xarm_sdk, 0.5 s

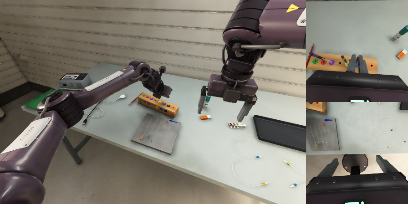R 506 -80 1055, 0 0 -100, 0 -100 0, 110. L 749 150 913, 64 -18 -75, -27 -96 0, 8. Camera 138 27 1351, 75 24 -62, 30 -95 0
right.set_servo_cartesian([505.6, -79.7, 1054.8, 179.9, 0.1, 0.0])
right.set_gripper_position(850)
left.set_servo_cartesian([749.3, 149.7, 912.9, -179.9, -41.5, -15.7])
left.set_gripper_position(62)

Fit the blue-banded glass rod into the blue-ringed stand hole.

right.set_servo_cartesian([505.9, -79.7, 1054.8, 179.9, 0.1, 0.0])
left.set_servo_cartesian([731.7, 154.2, 921.5, -180.1, -41.3, -15.6])
left.set_gripper_position(135)
